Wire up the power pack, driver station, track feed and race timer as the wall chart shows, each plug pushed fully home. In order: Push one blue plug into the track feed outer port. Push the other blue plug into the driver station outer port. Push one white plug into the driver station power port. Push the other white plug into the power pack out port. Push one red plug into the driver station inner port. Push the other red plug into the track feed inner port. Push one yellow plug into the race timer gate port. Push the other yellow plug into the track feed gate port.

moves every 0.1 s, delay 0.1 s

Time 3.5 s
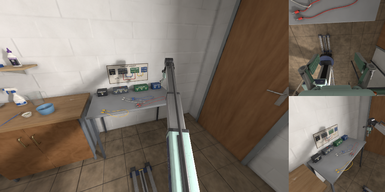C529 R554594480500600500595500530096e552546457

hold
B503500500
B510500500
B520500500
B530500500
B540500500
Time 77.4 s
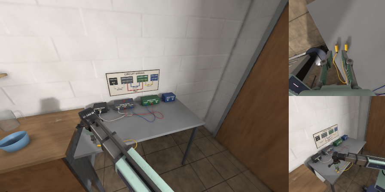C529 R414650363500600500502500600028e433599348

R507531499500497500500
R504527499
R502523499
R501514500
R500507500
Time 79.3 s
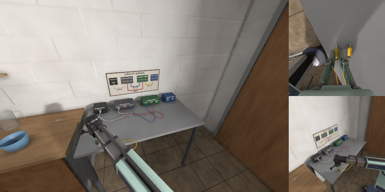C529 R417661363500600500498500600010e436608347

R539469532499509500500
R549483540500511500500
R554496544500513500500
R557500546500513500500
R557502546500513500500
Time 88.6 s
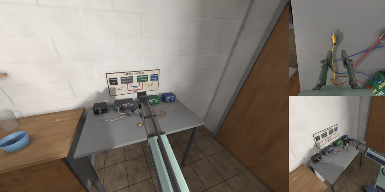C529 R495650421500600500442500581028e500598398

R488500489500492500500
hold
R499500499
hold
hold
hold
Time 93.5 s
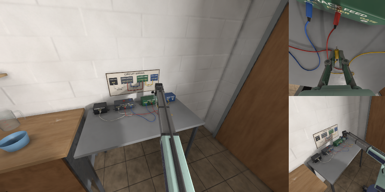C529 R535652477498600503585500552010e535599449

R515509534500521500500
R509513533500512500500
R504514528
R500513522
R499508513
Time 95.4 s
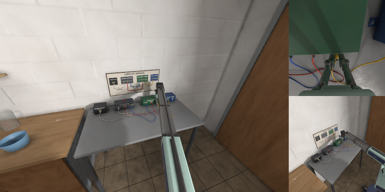C529 R539657495499600503596500530010e539604469

R498500507
R498500507
R497500508
R497500509
R497500509
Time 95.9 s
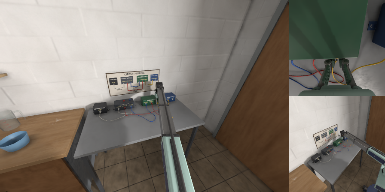C529 R539657498499600503596500530010e539604472

R497501511
R497501511502500501500
hold
R498501505
R499501503
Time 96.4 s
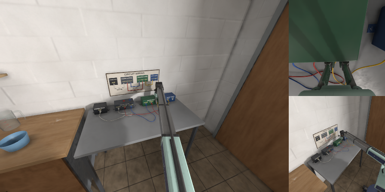C529 R538657500499600502596501530010e538604474

R500501501
R500501499
R500501498
R500500498
hold
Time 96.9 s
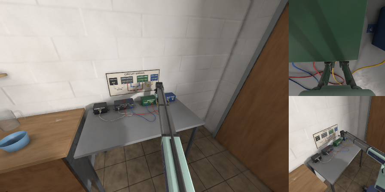C529 R538657499498600504596500529010e538604472

R500500498
hold
hold
R500500498500500500517
hold
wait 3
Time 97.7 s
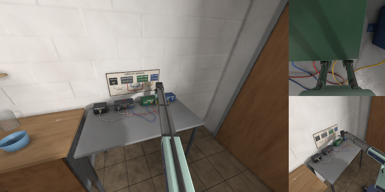C529 R538657499498600504596500529028e539604472

hold
R501495496
R503486491
R506473481500500500509
R510460471
R512453461500500500528
R514452455
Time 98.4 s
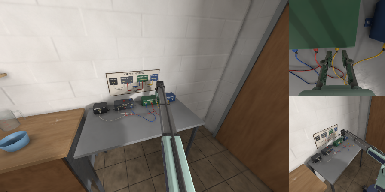C529 R539652495498600504596500529029e540597467

R515454452499500500523
R515455452
R514457453499500500524
R513460457
R511468464500500500510
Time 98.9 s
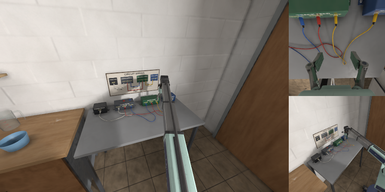C529 R546630474498600504596501529086e546580448

R508477474
R505486484
hold
R501498498
hold
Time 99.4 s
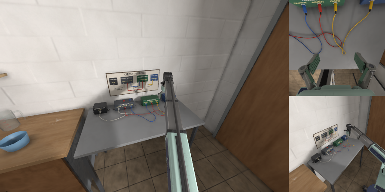C529 R550620463498600504596501529096e549571437

hold
hold
hold
hold
hold
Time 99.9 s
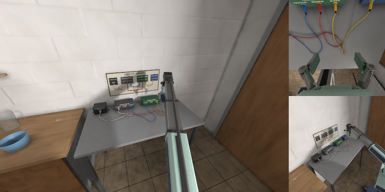C529 R550620463498600504596501529096e549571437

hold
hold
hold
hold
hold
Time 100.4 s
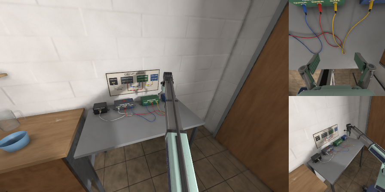C529 R550620463498600504596501529096e549571437

done
